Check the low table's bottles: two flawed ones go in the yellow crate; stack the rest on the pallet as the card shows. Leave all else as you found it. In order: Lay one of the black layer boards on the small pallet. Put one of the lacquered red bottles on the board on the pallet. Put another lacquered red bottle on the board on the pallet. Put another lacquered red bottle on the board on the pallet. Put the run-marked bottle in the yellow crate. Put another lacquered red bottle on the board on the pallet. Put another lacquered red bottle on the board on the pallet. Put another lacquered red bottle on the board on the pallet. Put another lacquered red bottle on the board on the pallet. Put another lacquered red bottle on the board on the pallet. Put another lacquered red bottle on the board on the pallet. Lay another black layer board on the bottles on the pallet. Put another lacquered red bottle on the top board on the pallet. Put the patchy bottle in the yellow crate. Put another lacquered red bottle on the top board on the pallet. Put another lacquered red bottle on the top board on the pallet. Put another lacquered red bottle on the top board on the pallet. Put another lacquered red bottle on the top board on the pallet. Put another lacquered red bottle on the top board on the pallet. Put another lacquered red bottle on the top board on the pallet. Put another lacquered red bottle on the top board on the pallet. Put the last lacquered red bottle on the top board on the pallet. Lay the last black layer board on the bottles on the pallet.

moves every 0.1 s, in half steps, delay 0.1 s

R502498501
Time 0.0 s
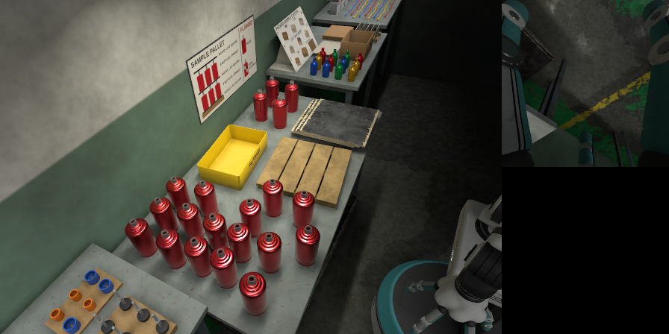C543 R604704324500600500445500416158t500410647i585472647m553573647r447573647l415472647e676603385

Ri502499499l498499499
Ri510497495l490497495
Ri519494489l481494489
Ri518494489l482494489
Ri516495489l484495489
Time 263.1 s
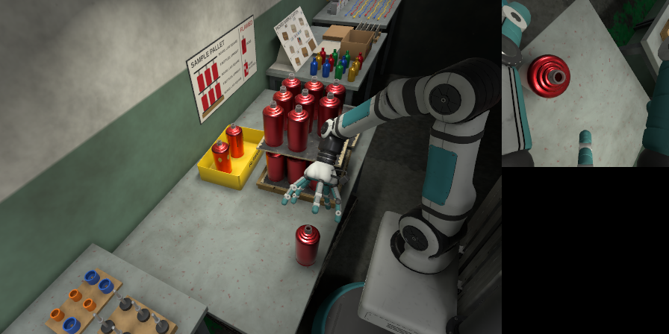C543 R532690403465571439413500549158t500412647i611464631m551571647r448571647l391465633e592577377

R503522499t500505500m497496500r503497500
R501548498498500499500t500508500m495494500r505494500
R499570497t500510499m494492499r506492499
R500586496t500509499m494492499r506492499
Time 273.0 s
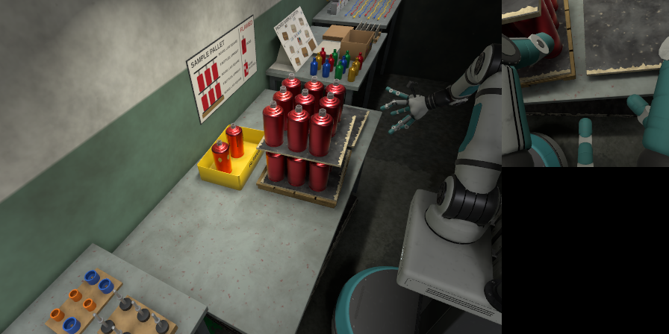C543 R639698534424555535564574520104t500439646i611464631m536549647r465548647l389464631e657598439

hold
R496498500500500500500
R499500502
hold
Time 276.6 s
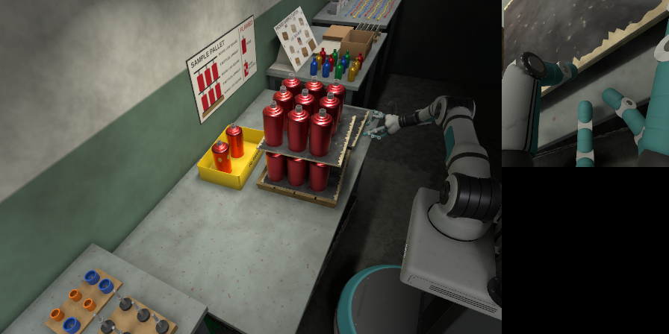C543 R635747575424551540545586476036t500475646i608465633m516522646r485520646l390465632e659657470

R475504517t500500501i504499496m500500501r500500501l497499497
R473502516499500497500t500500501i504499496m499499500r501498500l497499497
R474500514498500496500t500490505i502499498m504506504r495507504l496499496
R476496511t500495502i502499498m502503502
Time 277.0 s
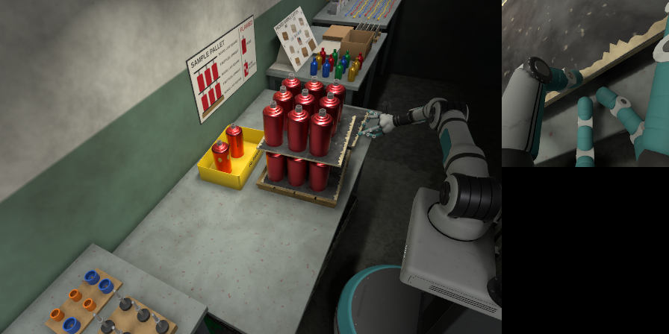C543 R630749579425553540547585475026t500479645i608465634m513518645r488517645l390464632e656660471

R485496505499500497500
R494498501l497499497
hold
hold
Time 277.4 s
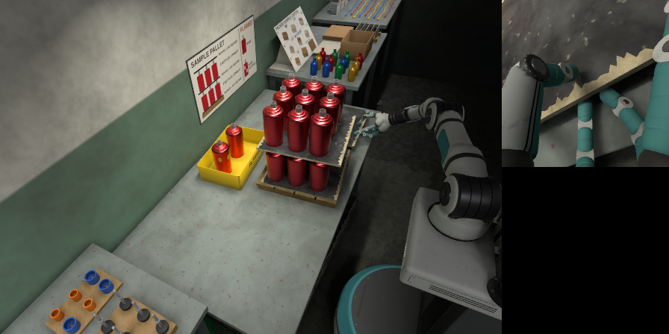C543 R628749580426555539548584474035t500475646i607465635m515520647r485520646l390464632e655660471

R496496500t500501500i506498495m499499500r501499500
R492496502t500504500m497496500r503497500
hold
Rt500504500m497496500r503496500
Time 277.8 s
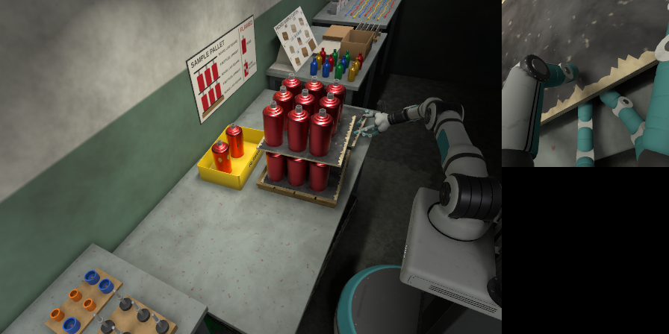C543 R627748581426555539548584474030t500477646i610464632m513519647r486519646l390464632e654661471

R498498499t500504500m497496500r502496500
Rt500504500m497496500r502496500
R498498499t500504500m497495499r503496500
R498498499t500504500m500499499r500499500
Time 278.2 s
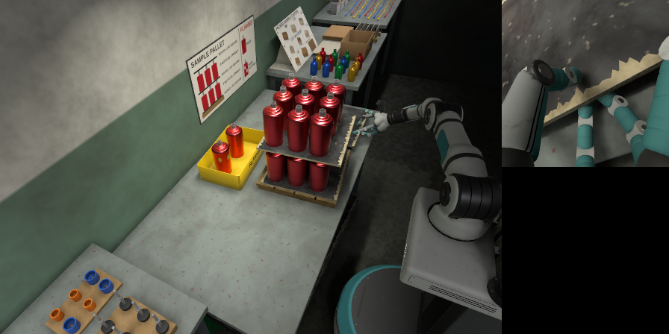C543 R626749581426555539548584474022t500482646i611464631m511515647r489516647l390464632e654661471

Rt500504500
Rt500504500r499501499
Rt500505500
Rt500505500
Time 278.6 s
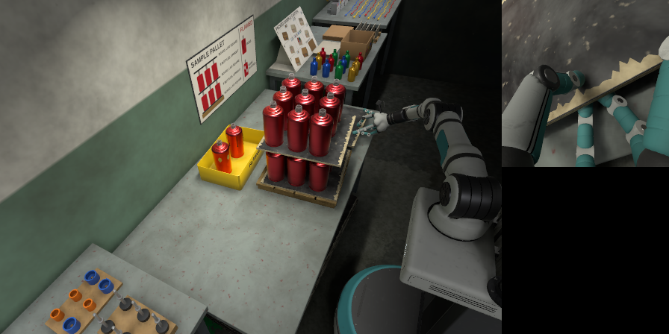C543 R626749581426555539548584474018t500486646i611464631m511515647r489516647l390464632e654661471

Rt500505500
Rt500505496i501500499m496495497r503495497l498499498
Rt500516488i499501501m490485490r510486491l501500500
Rt500526479i496502504m484477483r516478484l503501503
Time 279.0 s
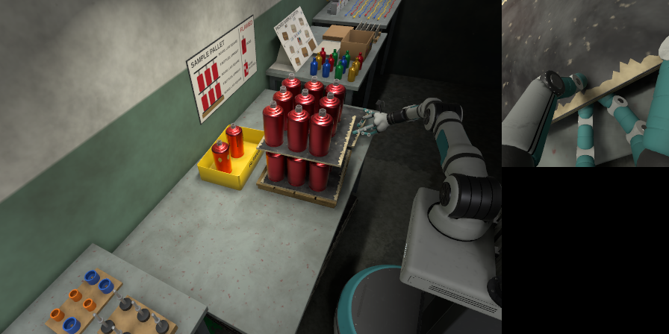C543 R626749581426554539548584475014t500491645i610464632m509515646r490515646l390464632e654661471

Rt500526478i494502505m484477481r516478482l506502505
Rt500524481i494502505m487477482r512478483l505502504
Rt500523482i494502504l505502504
R502496497i495501503m489476482l505502503
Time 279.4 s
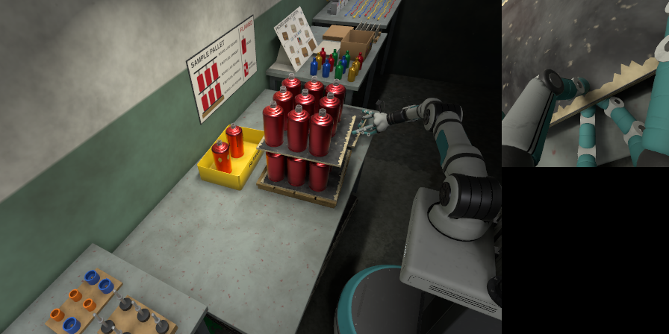C543 R626749581426554539548584475009t500493643i603467637m506514645r493515645l397466638e654661471

R510490492i496501503r510477483l504501503
R522484488t500522483i494502504l503501502
R536484480l504501503
R546490472i498501501l502500501
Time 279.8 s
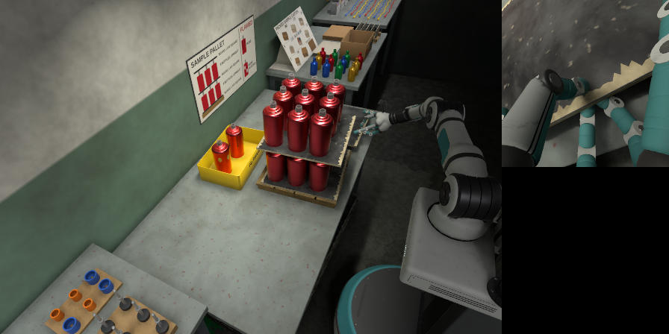C543 R630747579426554539548584475009t500493643i597469642m506514645r493514645l401468641e656658471

R553496469i499500501m490476482l501500500
R552496471i498500501r510477483l499500499
R545500474i498500501m490475482
R537502479i501500499r509476483
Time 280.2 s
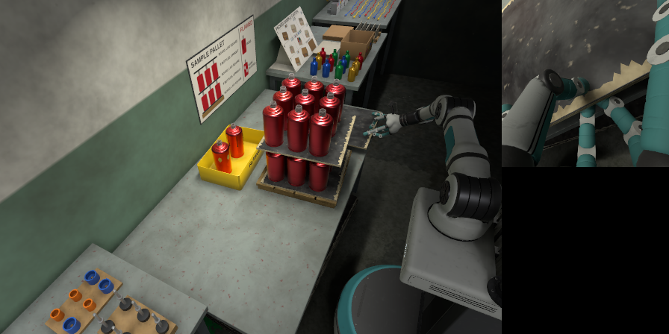C543 R641747573426554539548584475009t500493643i595469643m506514645r493514645l405469643e662655469

R523502486i500500499
hold
Ri497501502
Ri495502502m491475481
R501498498t500518487m490480486r509482487
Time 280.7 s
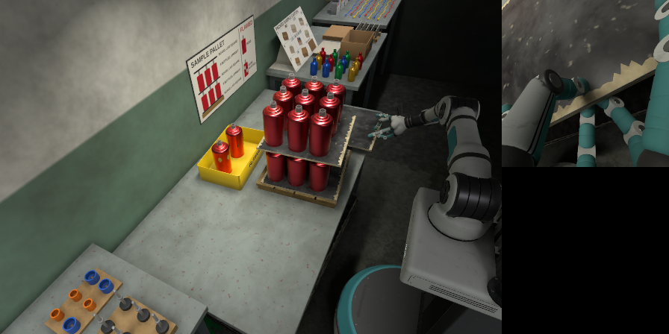C543 R644748571426554539548584475009t500493643i594469643m506514645r493514645l405469643e663655468

R501498498502500501500t500507496i499500500m497491496r503492496l498499499
R502500497504500505500t500499500i504499498m501500500r499500500l499500500
R502500497505500508500
R498502499505500510500t500499499i503499499m500500499r500500499
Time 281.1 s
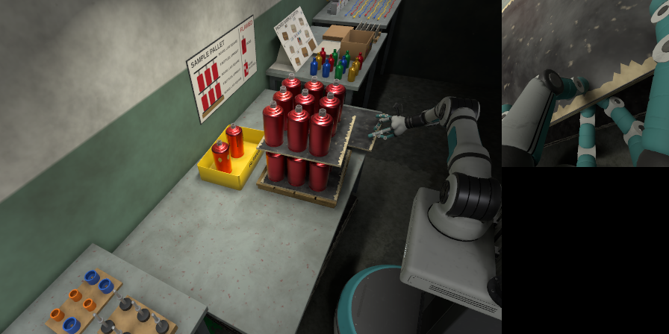C543 R644748571424551540545586476013t500492644i593470643m507516646r492516646l405469643e664657468

R493500503507500512500m500500499r500500499
R487500506507500512500t500495501i504499498m502501500r498501500l496498497
R480500506505500510500t500489502i507498495m505503500r495503500l493497495
R479500508505500510500t500489503i511496492m507503501r493504501l491497494
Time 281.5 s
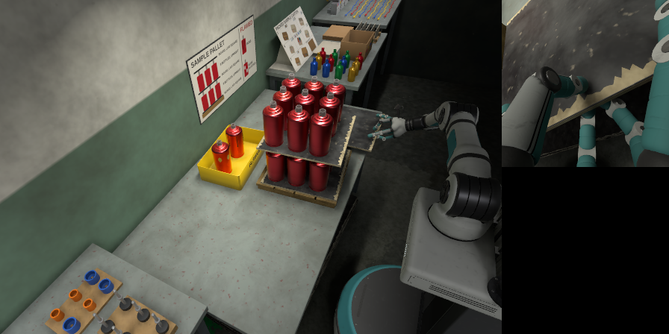C543 R642748573420543542538590480017t500489644i596469642m508517646r491517645l406469644e664662468

R481500507507500512500t500492502i512496491m505502500r495503501l488496491
R483502508507500512500i510497493m502500500r498501501
R483502508505502510500t500498501i507498494m500499500r500499501l488496490
R484500506504502509500i504499496r501498501
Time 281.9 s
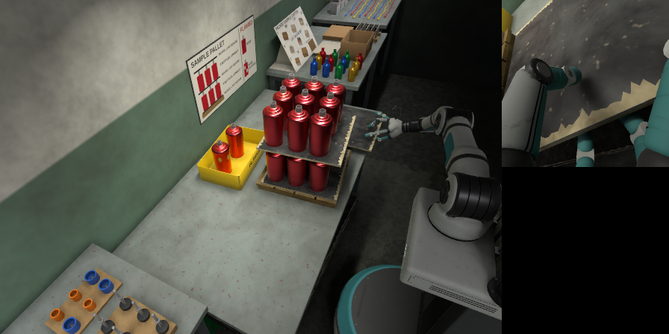C543 R638749575417534544531594484030t500479646i610465632m514519646r486520646l398467639e663668469

R489498502503500507500i502499498r501498500
Ri504499496l493498494
Ri504499496l496499496
Ri503499497
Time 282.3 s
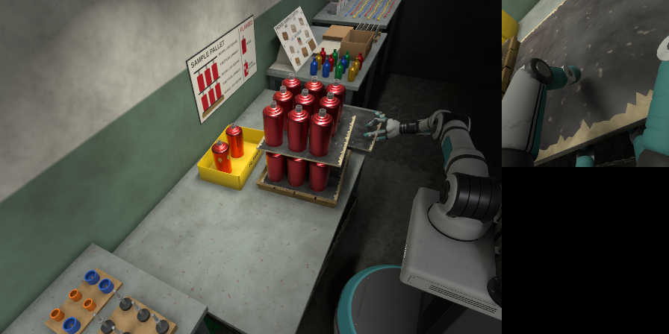C543 R636749576416531545527595486029t500478647i611464631m513518646r487518647l389464631e662670469

Rt500501500i502499498r501499500
R498498499t500505500m498497500r503496500
hold
R498498499t500505500m497497500r503496500
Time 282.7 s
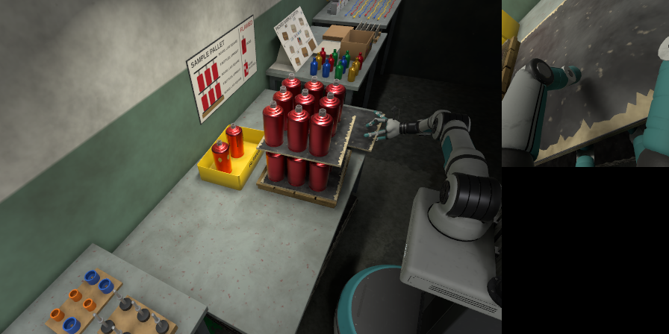C543 R636749576416531545527595486024t500481647i611464631m513517646r488517647l387463629e662671469

R497498501t500505500m497496500r503496500
Rt500505500r503496500
Rt500505500m497496500r503495500
R498496499t500505500m497496500r501499499
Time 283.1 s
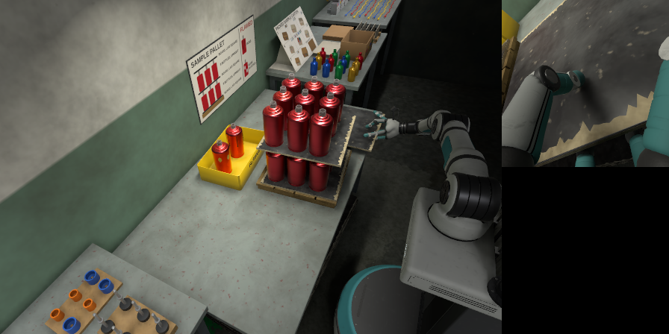C543 R636749576416531545527595485014t500487647i611464631m510514647r491513647l387463629e662671469

Rt500505500m498498500
R496496500t500504497m498496497r504494496
Rt500515489i499500501m492486490r510484490l504501504
Rt500525480i496501503m486478482r516476482l506502505
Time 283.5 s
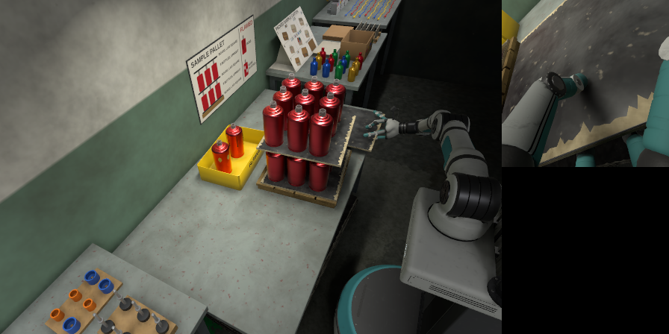C543 R635749576416531545527595486010t500491646i611464631m508513647r492513647l387463629e662671469

Rt500528477i494502505m484476479r516474479l506502505
Rt500526478i493502505m485477480r515475480l506502505
Rt500526479i494502505l506502505
Ri494502504r514475480l506502505
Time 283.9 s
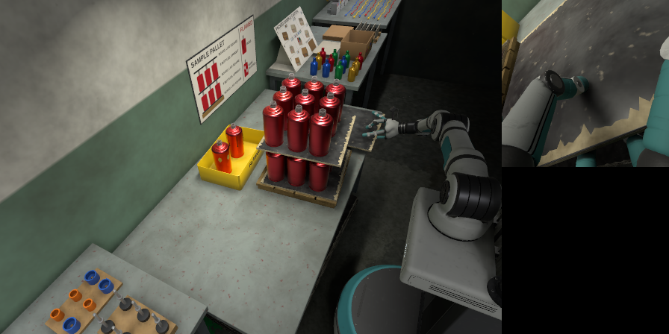C543 R635749576416530545527595486006t500493644i604466637m507512646r495511646l395466636e662671469

Ri494502504l506502504
R502496497t500525480i495502503l506502504
Ri494502504l506502504
Ri494502504l506502504
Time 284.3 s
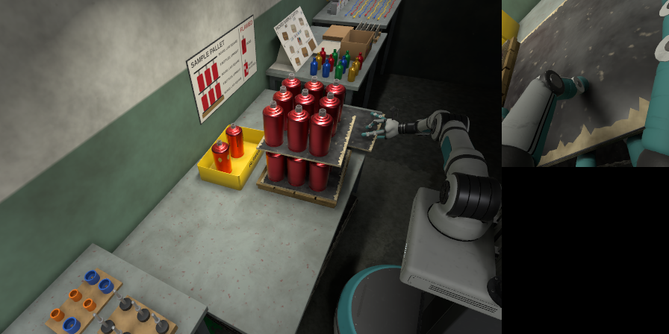C543 R635749576416530545527595486006t500493644i598468640m507512646r494511646l401468640e662671469

hold
hold
R501474498
R501452498
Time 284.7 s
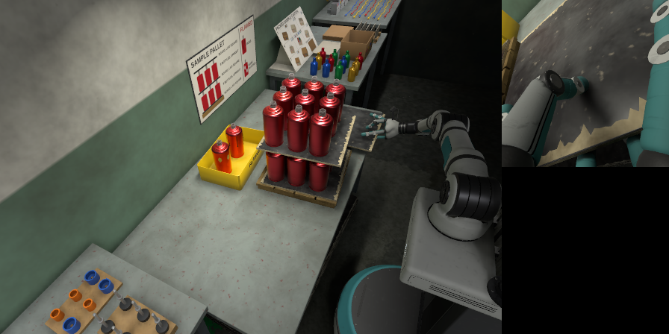C543 R635748576416530545527595485006t500493644i593470644m507512646r494511646l406470644e662669469

R501436498502500501500i501500499m486476480r513474479
R500434496
R500430496502500501500
R501430498501500503500i498500501m487477481r512475481
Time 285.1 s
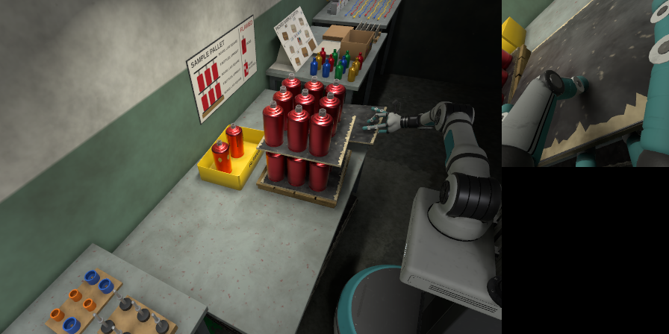C543 R635734576416530545526596486005t500492645i593470643m506510645r495510645l407470644e662656469

R501430498
R501432498501498503500t500527478i497501501m487479482r512476482
R499430497503498502500
R499432497503500502500t500529477m487480484r511478483
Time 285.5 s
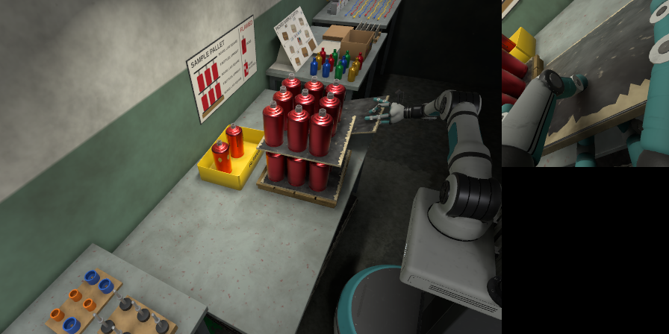C543 R635720576415528545525596487005t500490646i590471645m506509644r495509645l407469644e662645467

R499428497502502504500t500529476i499501500
R499428497
R496430495505502508500m488479483r510476482
R493434496506506509500
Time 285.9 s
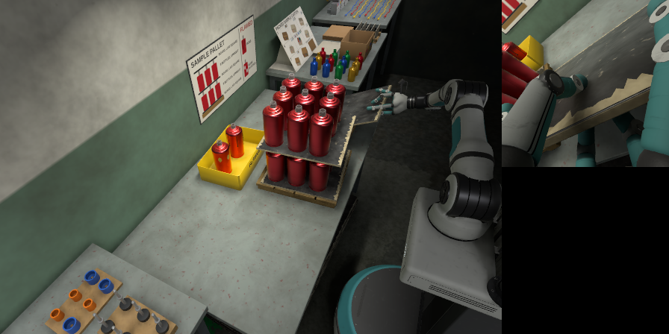C543 R635706576416527546524596487006t500490646i589470645m506510645r495510645l407468644e661634464

R490444496506508509500
R492458495505506508500
R496476495503504507500
R501488498503502507500
